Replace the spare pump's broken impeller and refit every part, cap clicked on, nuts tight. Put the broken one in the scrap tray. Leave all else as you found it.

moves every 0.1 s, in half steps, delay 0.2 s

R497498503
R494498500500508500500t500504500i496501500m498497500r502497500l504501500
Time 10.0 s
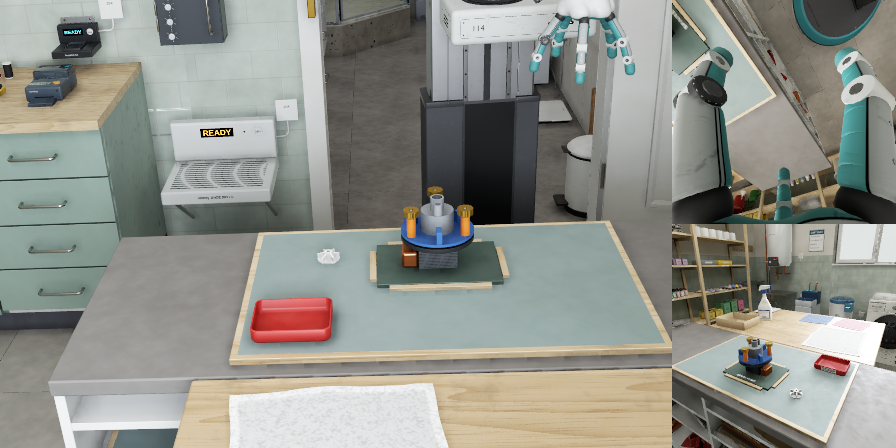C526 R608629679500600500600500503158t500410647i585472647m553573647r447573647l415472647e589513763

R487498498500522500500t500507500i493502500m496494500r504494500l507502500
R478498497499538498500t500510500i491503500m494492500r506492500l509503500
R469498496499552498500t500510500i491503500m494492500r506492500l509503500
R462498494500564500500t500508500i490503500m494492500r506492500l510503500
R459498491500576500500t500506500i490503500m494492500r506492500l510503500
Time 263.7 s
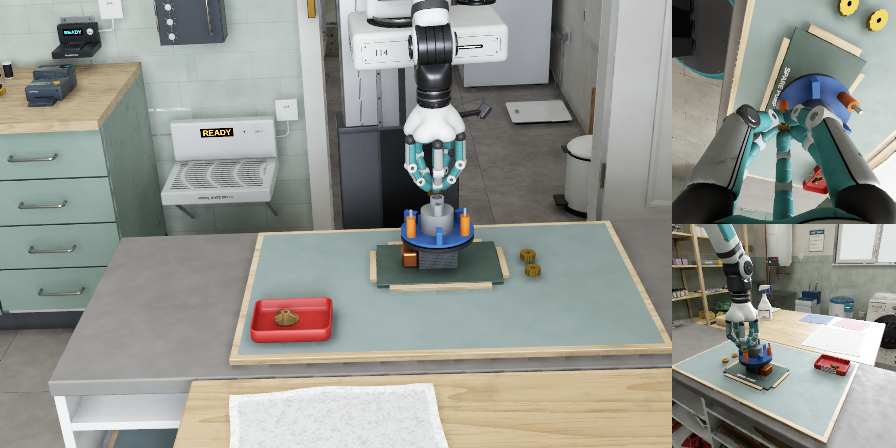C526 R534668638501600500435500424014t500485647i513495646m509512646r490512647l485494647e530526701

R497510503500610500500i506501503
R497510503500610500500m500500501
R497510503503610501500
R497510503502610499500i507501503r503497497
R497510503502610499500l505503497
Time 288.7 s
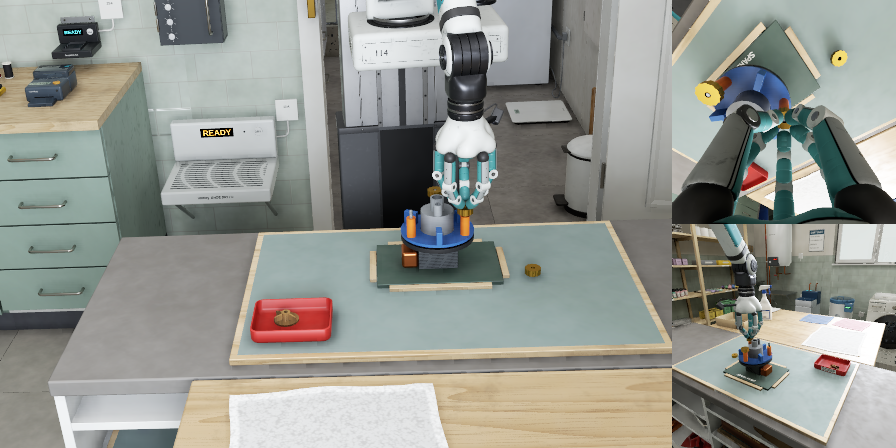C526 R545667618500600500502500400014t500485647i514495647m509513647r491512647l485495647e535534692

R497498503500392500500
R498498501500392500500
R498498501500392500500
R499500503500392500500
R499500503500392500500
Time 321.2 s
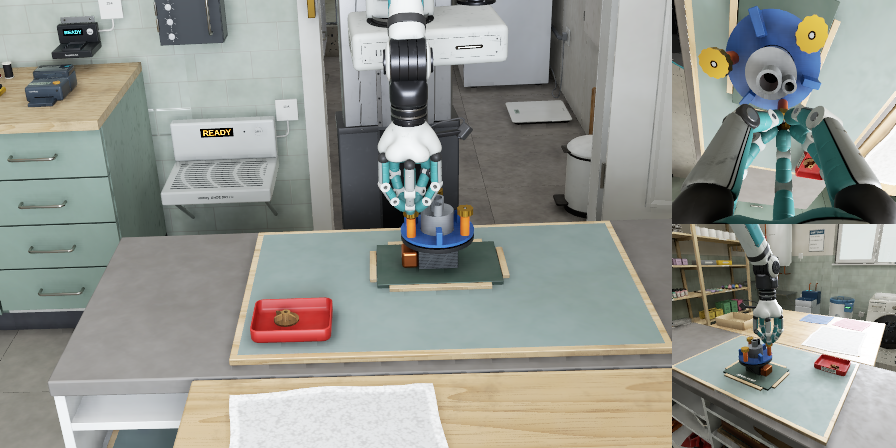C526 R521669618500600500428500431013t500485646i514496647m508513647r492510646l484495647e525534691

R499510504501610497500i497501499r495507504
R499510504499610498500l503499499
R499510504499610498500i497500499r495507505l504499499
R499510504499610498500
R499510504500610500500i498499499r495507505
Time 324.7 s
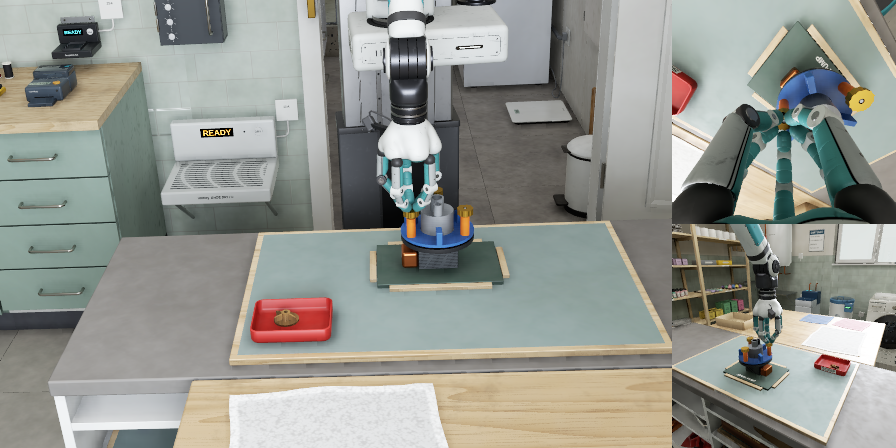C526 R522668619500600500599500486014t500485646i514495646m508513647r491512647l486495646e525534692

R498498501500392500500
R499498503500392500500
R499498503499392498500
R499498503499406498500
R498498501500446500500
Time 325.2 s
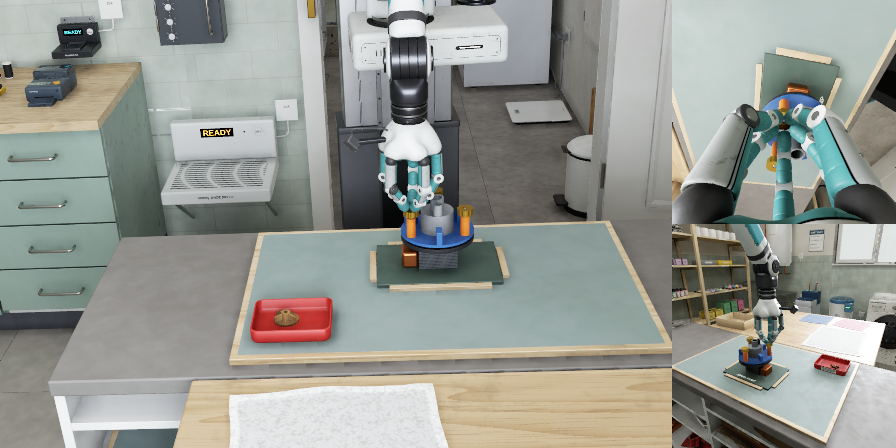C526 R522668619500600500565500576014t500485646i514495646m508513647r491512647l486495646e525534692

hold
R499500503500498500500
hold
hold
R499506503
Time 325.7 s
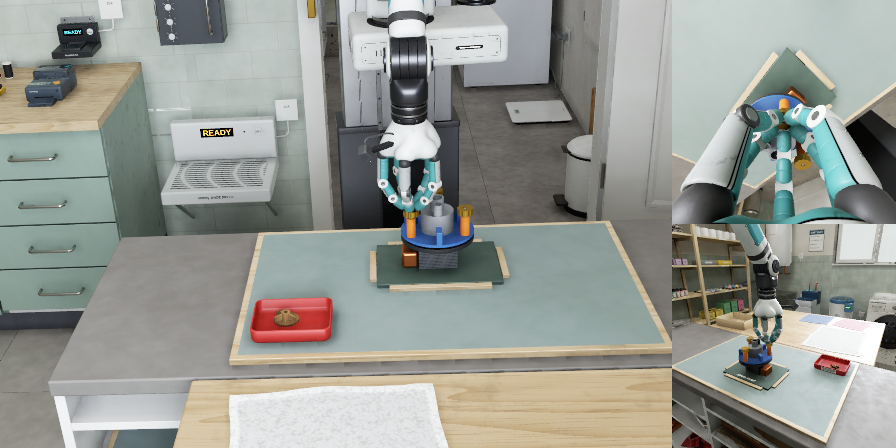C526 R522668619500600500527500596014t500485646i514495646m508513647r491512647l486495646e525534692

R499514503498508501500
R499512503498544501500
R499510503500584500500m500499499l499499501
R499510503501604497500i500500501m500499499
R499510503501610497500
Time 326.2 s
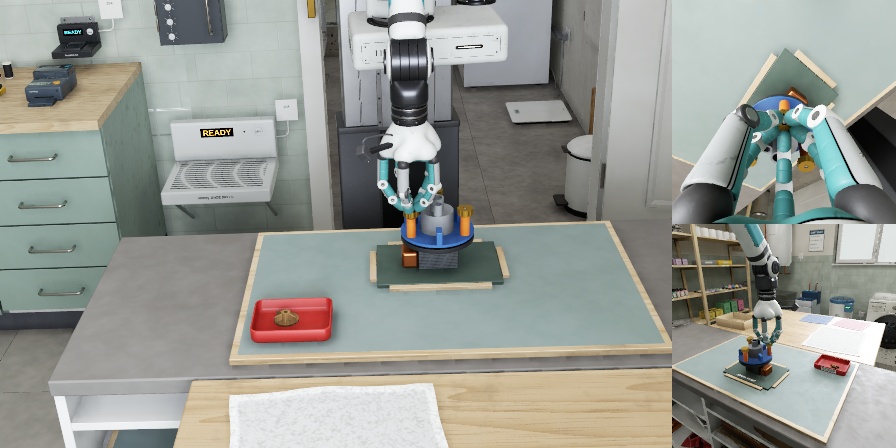C526 R522669619500600499539501592015t500485646i514495646m509513647r491513647l486496646e525534691

R499510503500610500500
R499510503500610500500l499498501
R499510503500610500500i501500502m499498499r500499500l499497502
R499510503502610499500i501500502
R499510503501608497500l498496502
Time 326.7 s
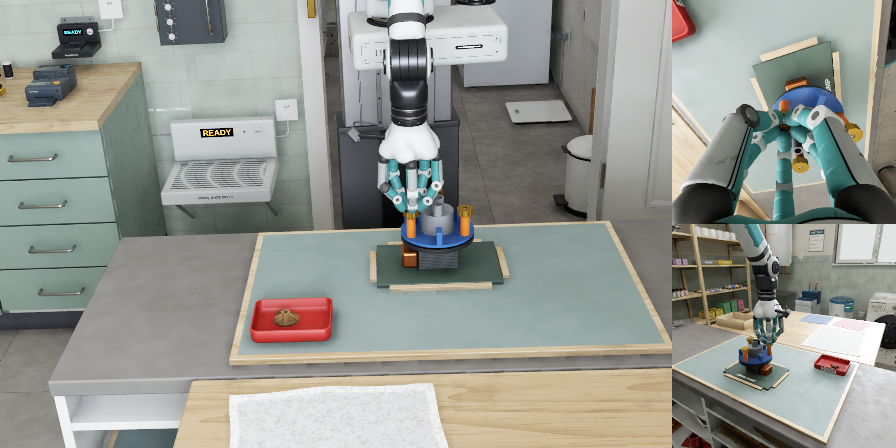C526 R521669619500600499598500520015t500485646i514495646m509513647r491513647l486497646e525534691

R499512503499610498500m499498499
R499512503500610500500
R499512503500610500500
R497512503500610500500i502501501
R497512503500610500500
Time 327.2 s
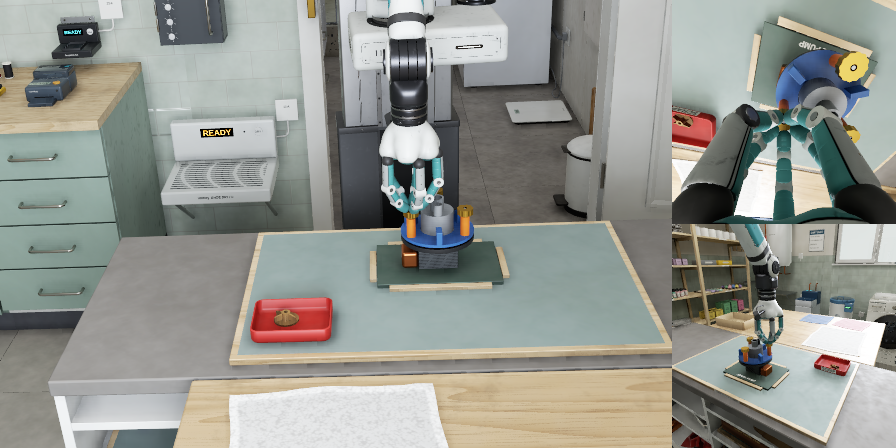C526 R522669619500600500570500429014t500485646i513495646m509512646r491512647l486496646e525534691

R497512503500610500500m500501500
R497512503500610500500i503501502l497497502
R499512504500608500500i503502502
R499510504500608500500l497497502
R498512505500610500500
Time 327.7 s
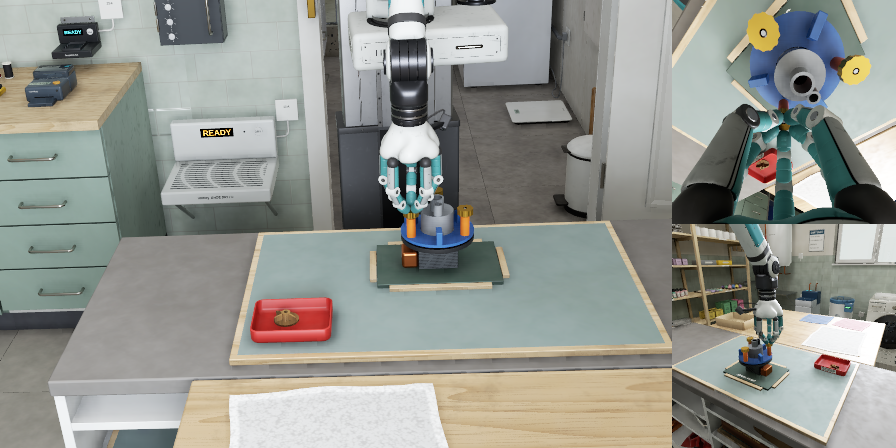C526 R522669618500600500478500402014t500485646i513494646m509512646r491512647l486495646e525534691

R497512503500610500500
R498510505500610500500i504502502
R499510504500610500500
R499510504500610500500i505502502l497496502
R499510503500610500500
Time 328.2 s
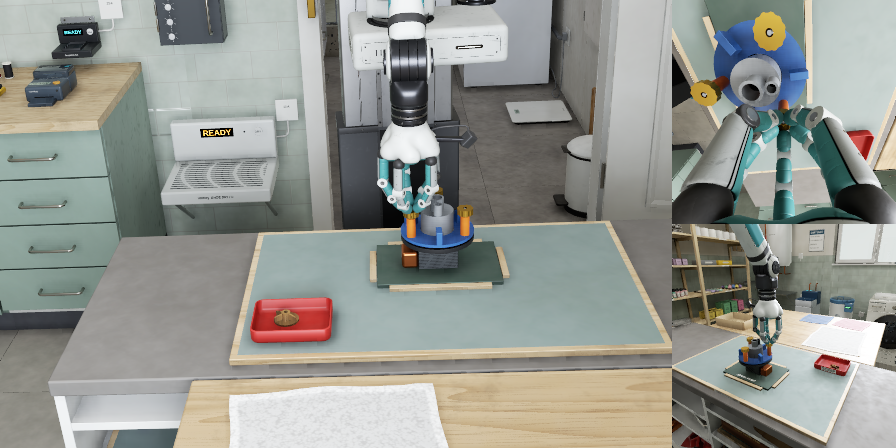C526 R522669618500600500407500464014t500485646i513495647m509512646r491512647l486496647e525534691

R499510503500610500500
R499510504500610500500r501499499
R499510504500610500500i506501502
R497510503500610500500
R499510503500608500500
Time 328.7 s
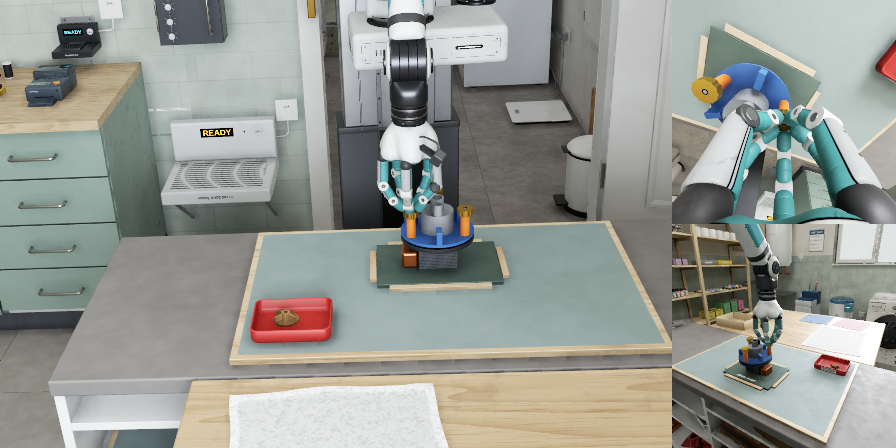C526 R522669619500600500419500559014t500485646i513496646m509512646r491513647l486496646e525535691

R499504503500582500500m500500501l496495502
R499496503500540500500
R499492503i506500502
Ri500499500r501498499l500501500
Ri497499499r500499500l502503499
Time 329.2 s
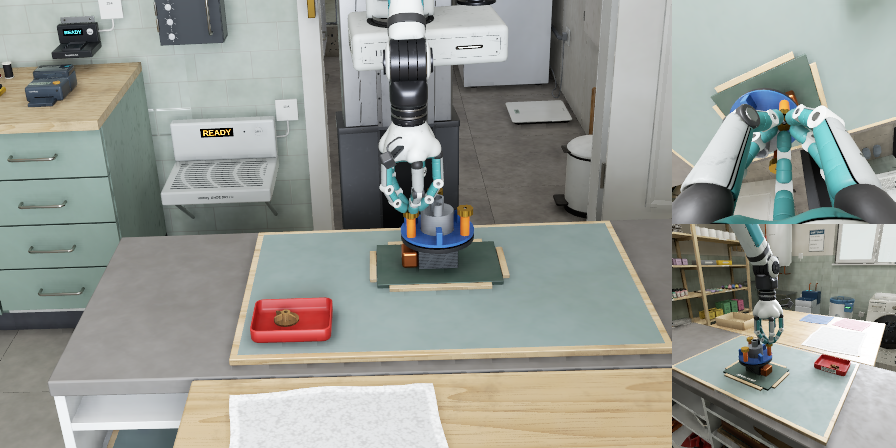C526 R522669619500600500481500598014t500485646i515496647m509512646r491513647l486494647e525534691

Ri496499499r499500500
Rr500501500l502502499
R499492503500492500500
R499482503500482500500
R499474503500462500500
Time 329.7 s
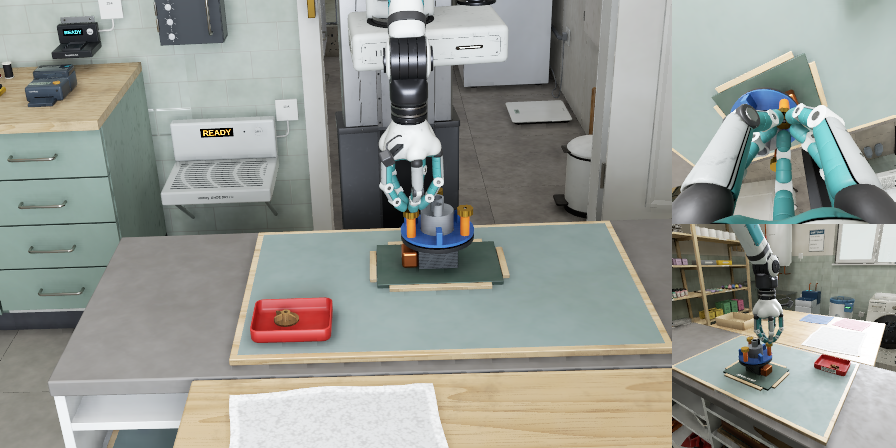C526 R522668619500600500483500599014t500485646i515495647m509512647r491512646l485494647e525534692

R499470504500438500500
R501468508500418500500
R504466511500406500500
R508468516500400500500
R512472521500398500500
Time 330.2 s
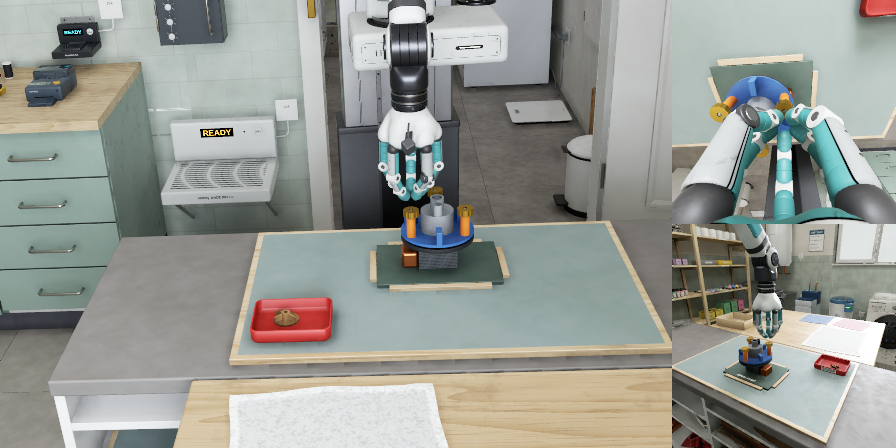C526 R522663619500600500450500586014t500485646i515495647m509512647r492512646l485495647e525530695

R513476525500398500500
R514480529502398499500
R515488531502398499500
R518494532500398500500
R518496532500398500500
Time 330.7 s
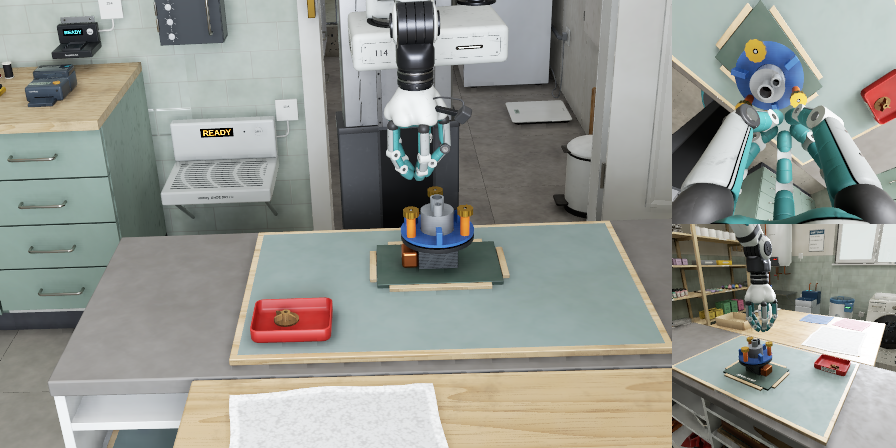C526 R525655625500600500400500503014t500485646i515495647m509512647r492512646l485495647e527525702

R518498534500398500500
R518498534500398500500
R518498534502398499500
R517504530502398499500
R513514525500400500500
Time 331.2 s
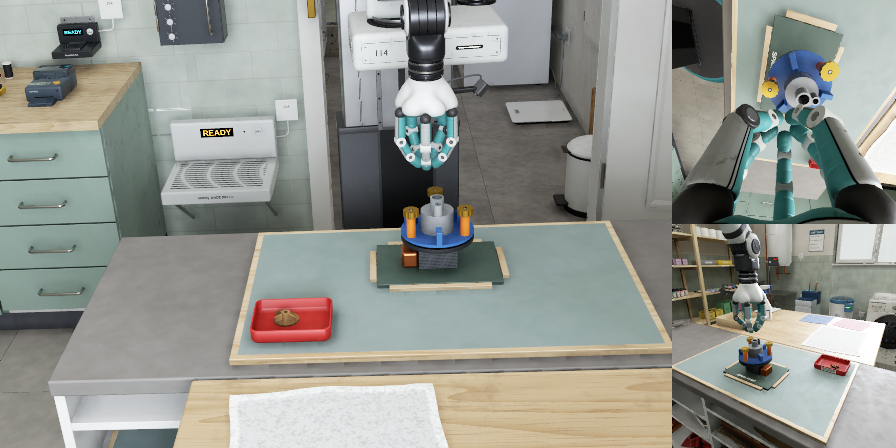C526 R530654633500600499439499421014t500485646i515495647m509512647r492512646l485495647e529521707

R509522518500406500500
R504524511500418500500
R500522506500436500500
R499514504500454500500
R499506503500472500500
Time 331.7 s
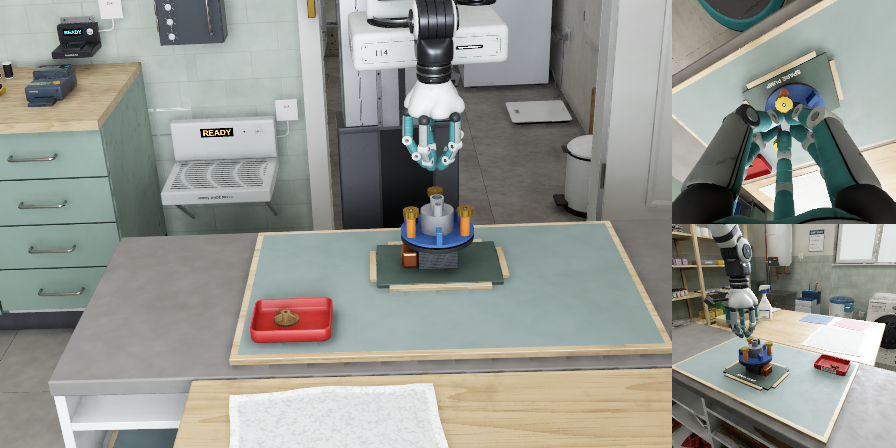C526 R534658638500600500521500402014t500485646i515495647m509512647r492512646l485495647e530521708

R499502503
hold
hold
R497526503
R497550503
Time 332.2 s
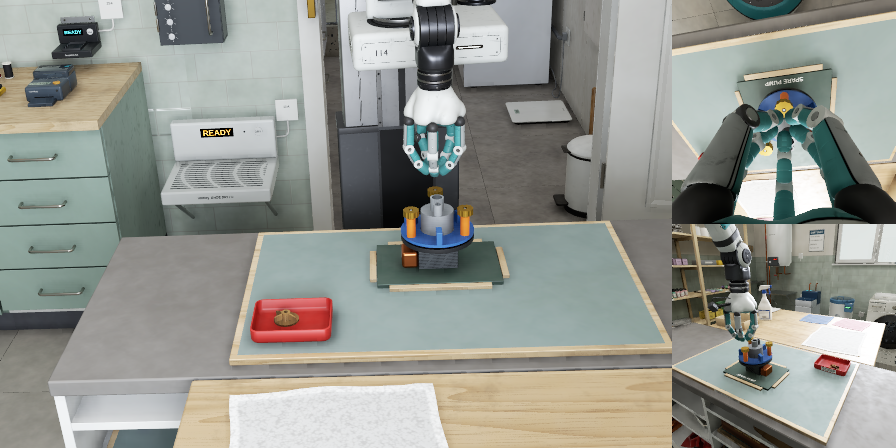C526 R534661639500600500543500410014t500485646i515495647m509512647r492512646l485495647e530522707

R498548501
R498530501499506498500
R499514503499542498500
R498512505500580500500
R497510503501598502500
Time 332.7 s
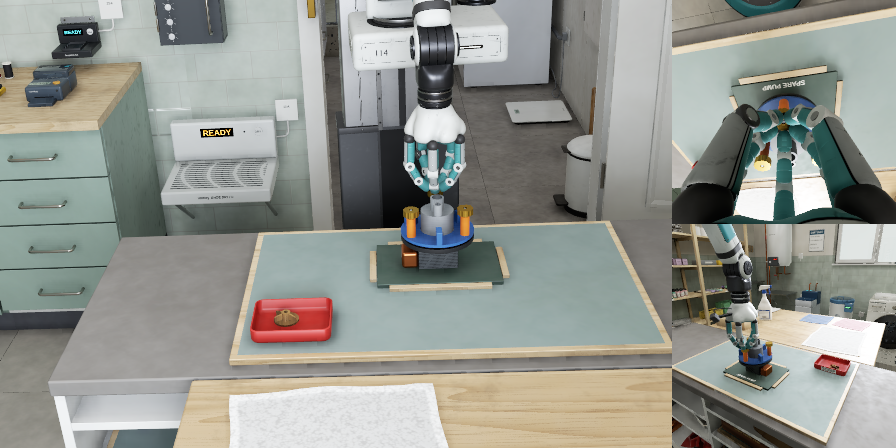C526 R534669638500600500542500409013t500485646i514495646m508511646r492512646l485495647e530526701

R495510504501602502500i502502501m501502501l502501499
R496510506502604499500
R498510505502604499500l503501499
R498510505500604500500i503502501m502502501r500499500
R498510505500604500500
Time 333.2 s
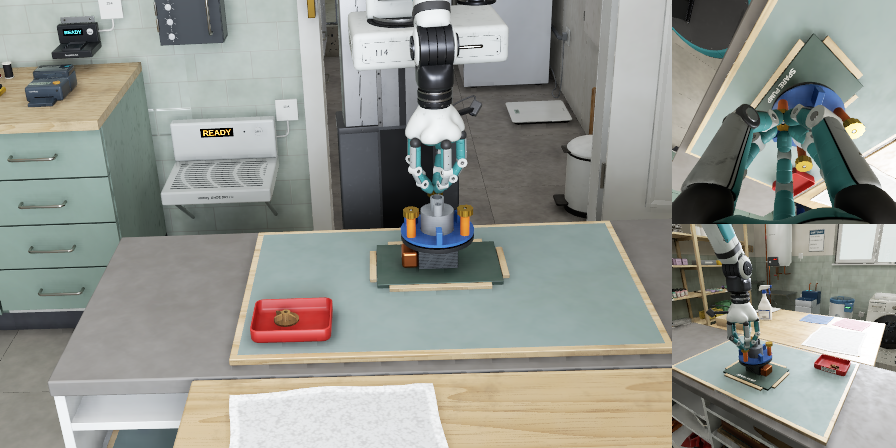C526 R534669638500600500461500408013t500485646i513495646m508511646r491513646l484495647e530526701

R498510505502604499500i503502502m502502502l504500499
R497510503502604499500i503502502
R497510503502604499500r500499500
R497510503502604499500m502502502l504500498
R499510503502604499500i504502502
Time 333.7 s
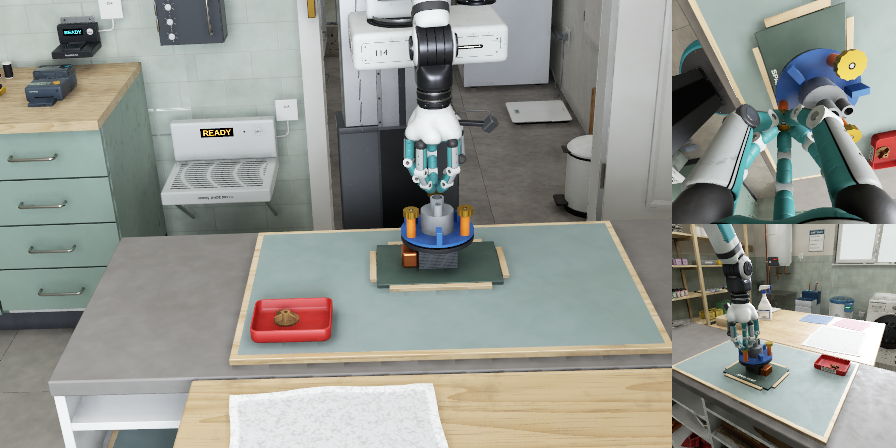C526 R534669638500600499402500478014t500485646i513495646m508512646r491513647l485496647e530526701

R499508504500596500500
R499500504500562500500
R499494504i505502502l505499497
R497492503l504499498
Ri502500500m500501500l500500501
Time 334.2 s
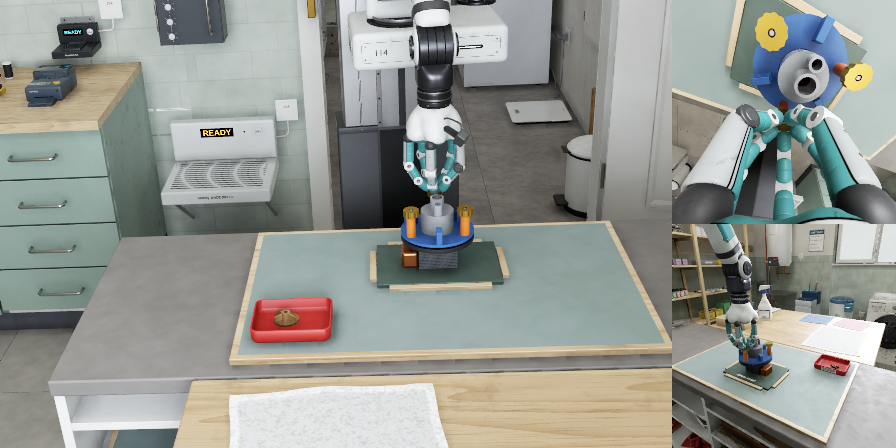C526 R534669638500600499417500556014t500485646i514496647m509512647r491513647l485496647e530526701

Ri498499499m499499499l498500501
R499498503i497498499l498500501
R499498503500498500500
R498488501500490500500
R498478501500476500500
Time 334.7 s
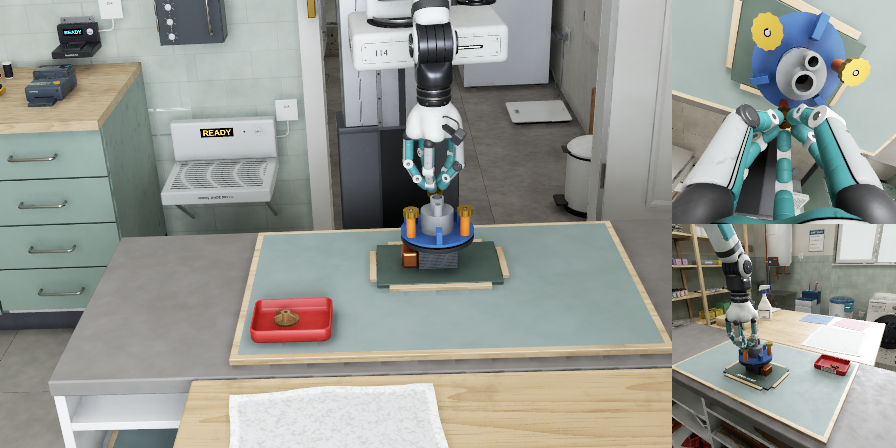C526 R534668639500600500418500557014t500485646i516496647m510513647r491512647l487495646e530525702

R498474501500452500500
R500474500500430500500
R501474497500414500500l499500500
R502472495500406500500
R504472492500402500500
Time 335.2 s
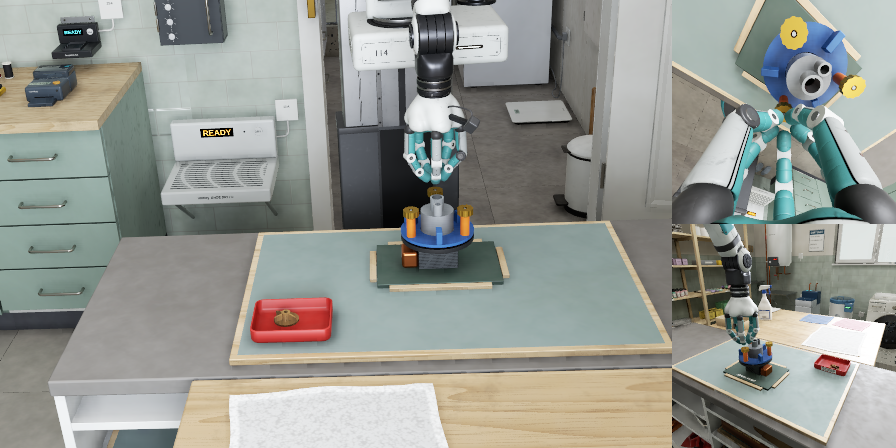C526 R534663638500600500404500527014t500485646i515495647m509513647r491512647l487495646e530523705

R504474488500400500500
R507476483500398500500
R510480480500398500500
R512486479500400500500
R511490477500400500500
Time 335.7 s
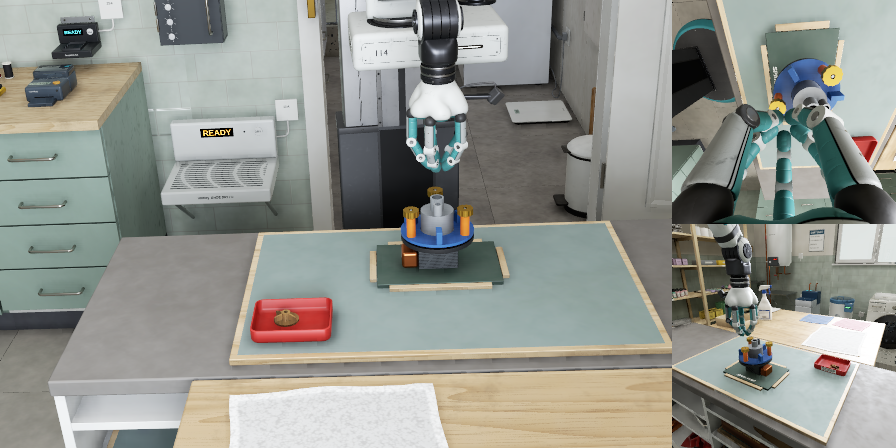C526 R536657635500600500419500442014t500485646i515495647m509512647r491512647l486495646e531522707

R511492477500400500500
R511494477500400500500
R512496474500400500500
R512500474500400500500
R512500474500398500500
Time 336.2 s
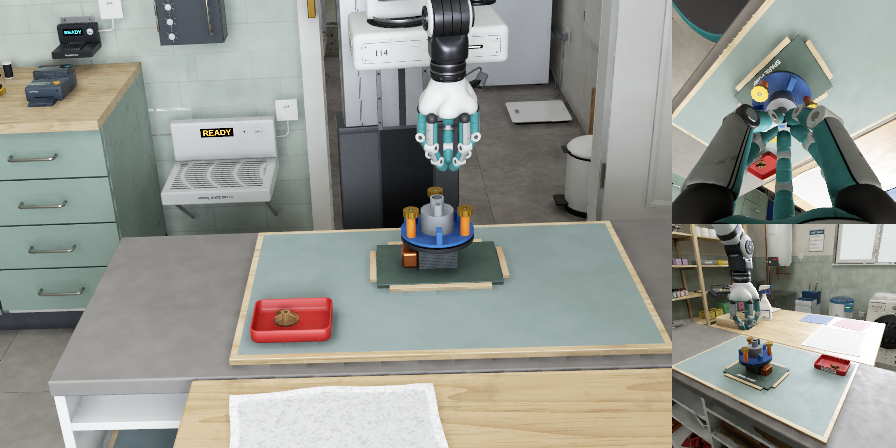C526 R539654628500600500498500400014t500485646i515495647m509512647r491512647l486495646e532523705

R512498474500398500500
R511500477500400500500
R512504479500400500500
R509512482499400498500
R506518487499402498500
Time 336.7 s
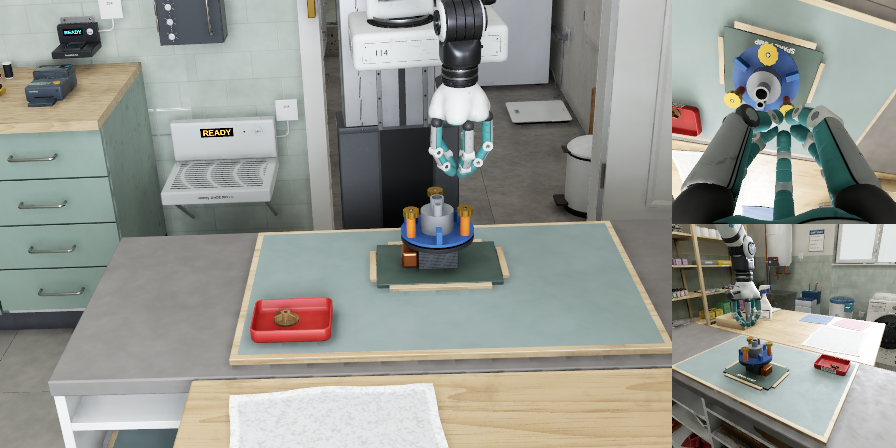C526 R543654621500600500579500438014t500485646i515495647m509512647r491512647l486495646e534527700

R502522493498412501500
R499520498498426501500
R498514501500446500500
R498508501500464500500
R498502501499480498500
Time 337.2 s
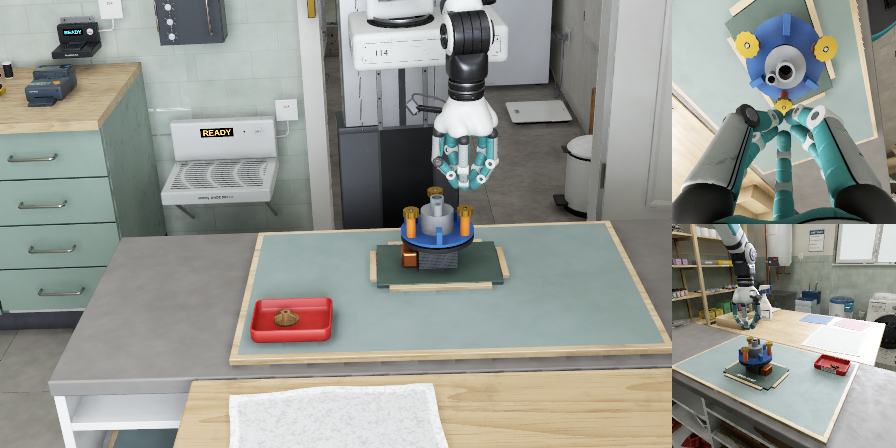C526 R545659618500600500599500517014t500485646i515495647m509512647r491512647l486495646e535531695

hold
R497498503
hold
R499504503
R499526503
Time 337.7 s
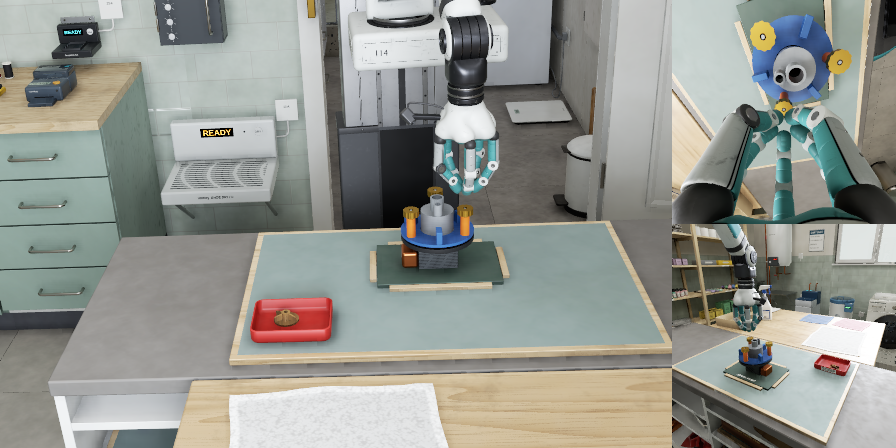C526 R545661618500600500594500534014t500485646i515495647m509512647r491512647l486495646e535531695

R499550503
R497550503
R496532501498508501500
R497514503500544500500
R497514503500582500500l499499502
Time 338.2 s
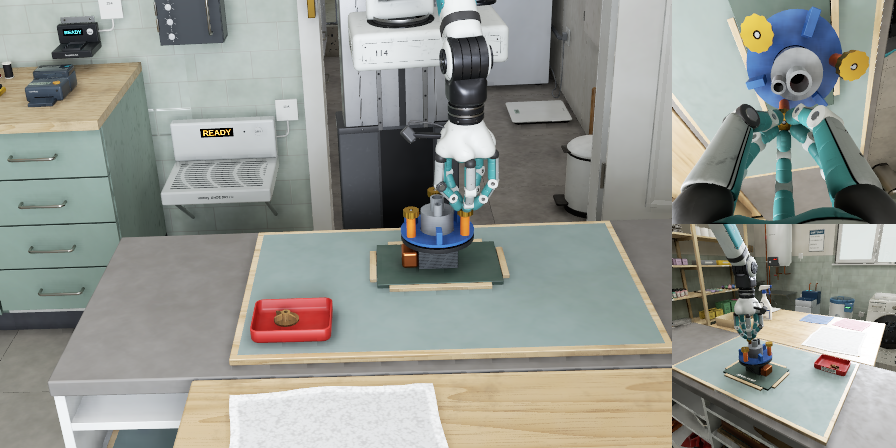C526 R545669618500600500594500533014t500485646i515495647m509513647r491512647l487496645e535535691

R497514503500602500500i499501500m499500500l499499502
R497512503500606500500l498499502
R498514505502608499500
R499514504502608499500
R499514504502608499500i498501500m498500500l497498503
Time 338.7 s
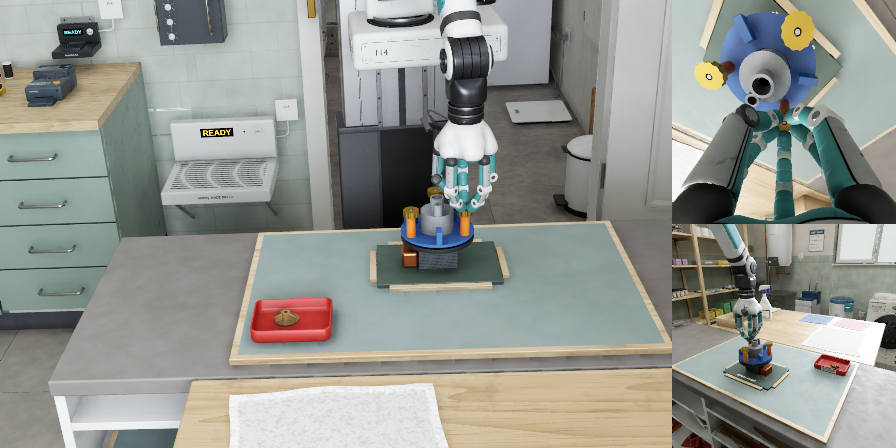C526 R545669618500600499590500457014t500485646i515495647m510512647r491512647l487496645e536535690

R498512505500608500500
R498514505500608500500i498502499l496498503
R499514503499608498500
R499514503501608497500m499499499
R499514503501608497500i497502499
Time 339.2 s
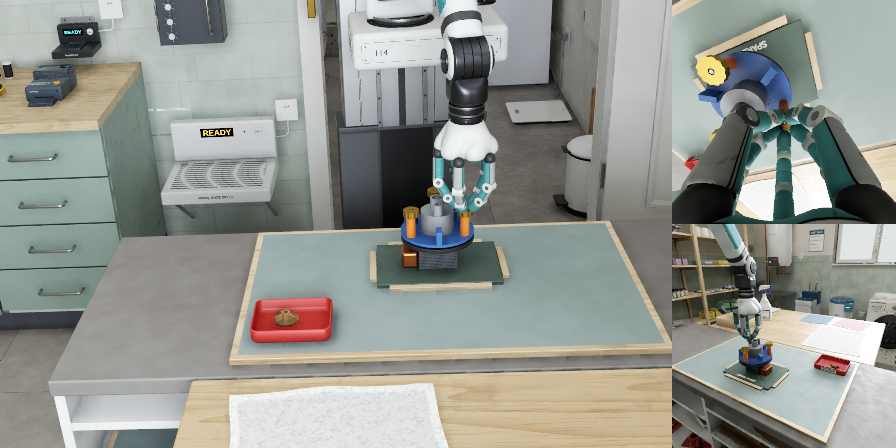C526 R545669618499600500515500401014t500485646i515495647m509512647r491512647l487496646e536536690

R499514504499608498500l495498504
R499514504500608500500i497503499m500499500
R499514503500608500500l495497504
R499514503499606498500
R499514503499606498500i498503498
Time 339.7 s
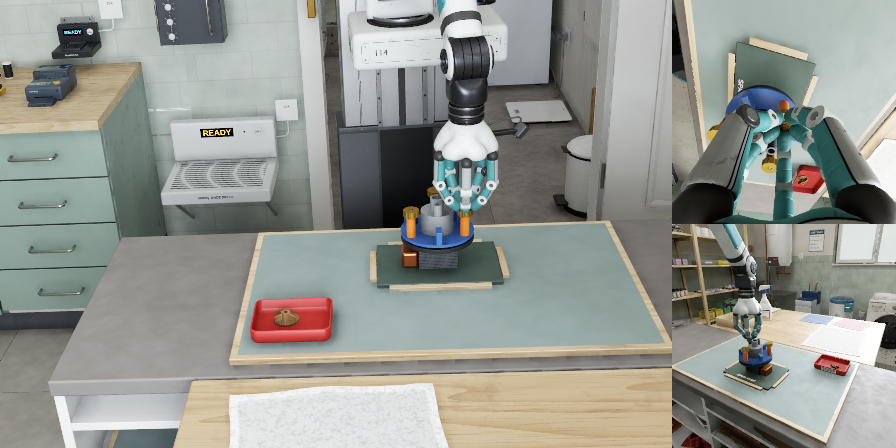C526 R545669618499600500426500432014t500485646i514494647m508512647r491512647l487497646e536536690

R497514503500608500500m500499499l494496504
R497514503500608500500i498503498l494495504
R499512503498602501500l494494504
R499502503498566501500l494492504
R499494503i497503498
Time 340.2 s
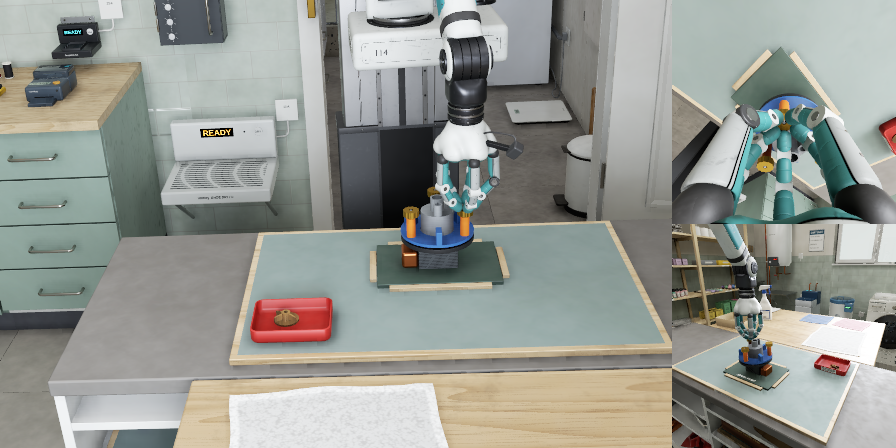C526 R545669618500600501401500513014t500485646i515495647m509512647r491513647l486499646e535536690

R499492503
R501494504i499500500l496492503
Ri501498501m500500501l502501499
Rl504504497
Rl504504497
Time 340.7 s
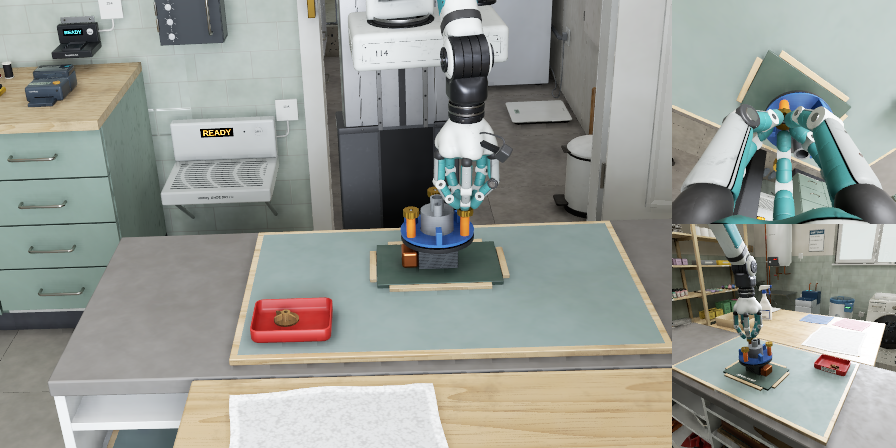C526 R545668618500600500409500540014t500485646i513497646m509512646r491512647l481490650e536535691

hold
R496492501500496500500m500500499l501501499
R497482503500484500500
R497476503499464498500
R497474503500442500500
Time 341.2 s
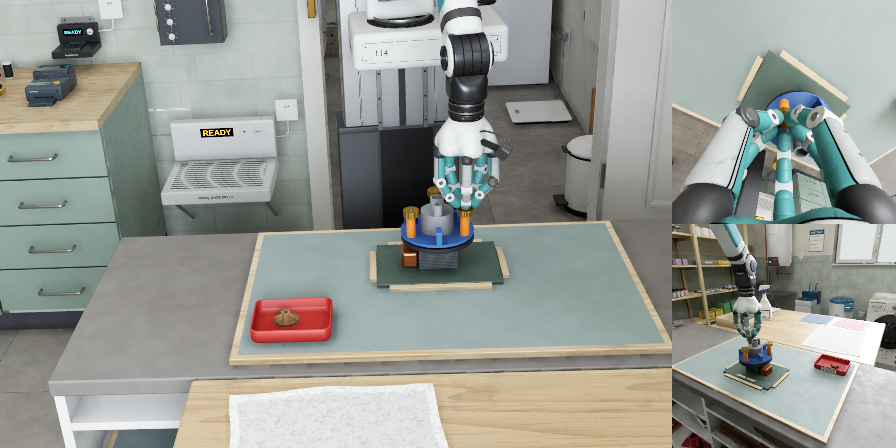C526 R545667618500600500408500538014t500485646i514496646m509512647r491512647l485495647e535535691

R494472500500424500500
R492468501500410500500
R484468503500402500500
R480470503500398500500
R475476502500398500500
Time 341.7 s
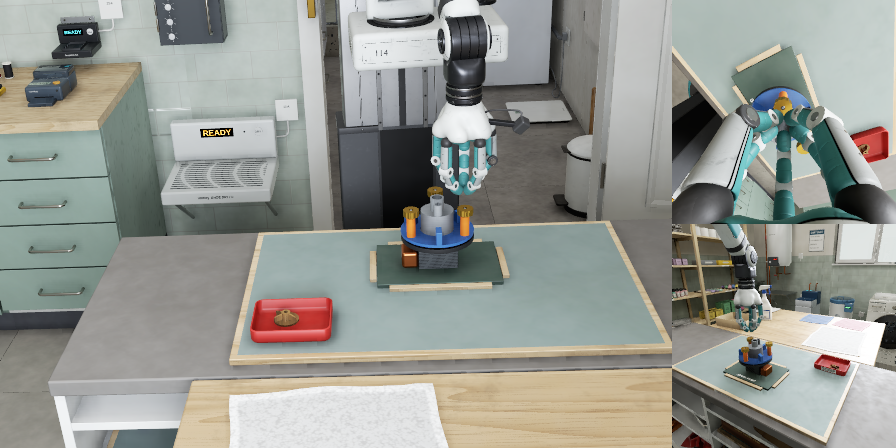C526 R544660618500600500403500475014t500485646i514496646m509512646r491512647l485495646e535531695

R472480504500400500500
R468484505502400499500
R467490503502398499500
R465494502500398500500
R465496504498400501500
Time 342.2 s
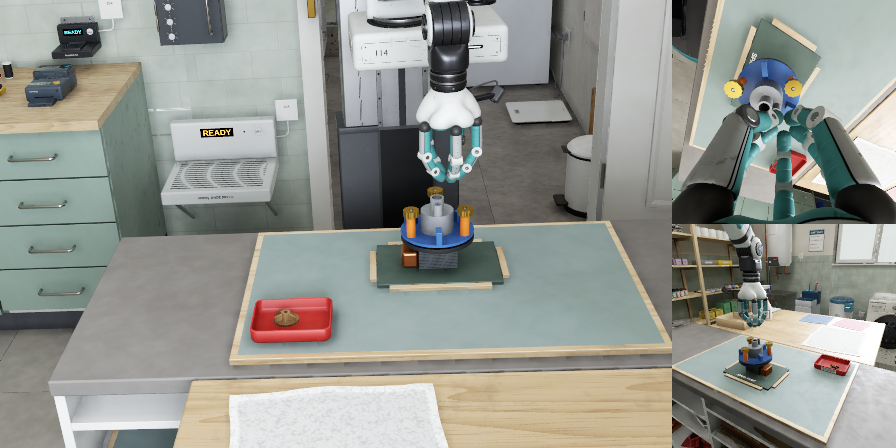C526 R537655618500600500462500407014t500485646i514496646m509512646r491512647l485495646e532528698

R465498504498400501500
R465498504500398500500
R465498502501398502500
R465500502501400502500
R469506502500400500500
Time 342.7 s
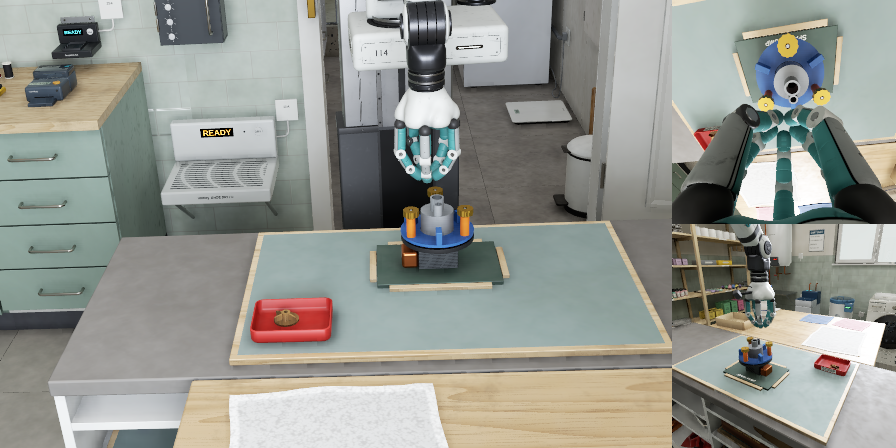C526 R528654619500600500552500415014t500485646i514496646m509512646r491512647l485495646e528528698

R474514505500400500500
R480522505500406500500
R491524503500418500500
R494518502500434500500
R496512501498452501500
